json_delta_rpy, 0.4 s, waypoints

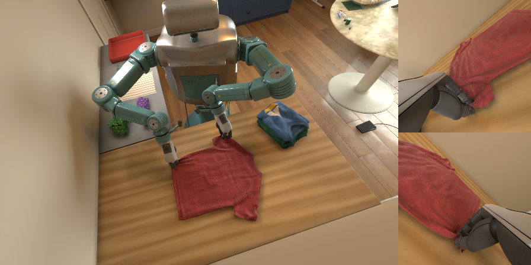R 583 -96 16, 0 0 -100, 96 29 0, 0, tips 16 36 125, 22 50 125, 4 47 125. L 438 125 16, 1 0 -100, -80 -60 0, 0, tips 15 -36 126, 22 -50 125, 5 -49 125. Base. Camera 936 133 818, -54 -14 -83, -7 99 -12

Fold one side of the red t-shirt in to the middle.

{"right": {"position": {"x": -0.2, "y": -0.2, "z": -1.0}, "rotation": {"roll": -0.1, "pitch": 0.2, "yaw": 0.0}, "thumb": {"thumb_x": 5.0, "thumb_y": 43.0, "thumb_z": -24.0}, "index": {"index_x": -5.0, "index_y": -28.4, "index_z": -15.8}, "middle": {"middle_x": 0.7, "middle_y": -11.5, "middle_z": -7.0}}, "left": {"position": {"x": 0.1, "y": 0.1, "z": 1.5}, "rotation": {"roll": -0.1, "pitch": 0.2, "yaw": 0.0}, "thumb": {"thumb_x": 6.0, "thumb_y": -45.0, "thumb_z": -23.9}, "index": {"index_x": -4.0, "index_y": 25.7, "index_z": -14.1}, "middle": {"middle_x": 0.4, "middle_y": 12.9, "middle_z": -7.3}}, "base": {"forward": -0.1, "left": -0.1, "turn_left": 0.0}}
